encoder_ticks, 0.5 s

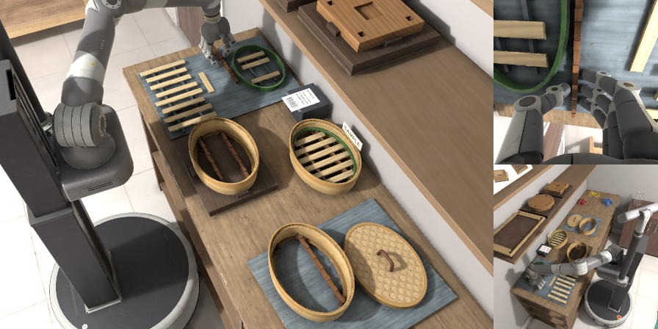R joints -68 71 -57 67 35 76 168, 618 450 857, 10 0 -99, -99 -6 -10, 19, tips 0 -22 175, 30 20 178, 0 20 178, -30 20 178. Torso joints 753. Base. Camera 148 -1014 2134, 23 57 -79, 93 -37 0
1272,2853,1394,2811,2450,2911,3961,19,0,-22,175,30,20,178,0,20,178,-30,20,178,753,0,0,2048

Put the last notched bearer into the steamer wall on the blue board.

1273,2858,1397,2809,2453,2907,3962,14,0,-19,175,30,16,178,0,16,178,-30,17,178,753,0,0,2048
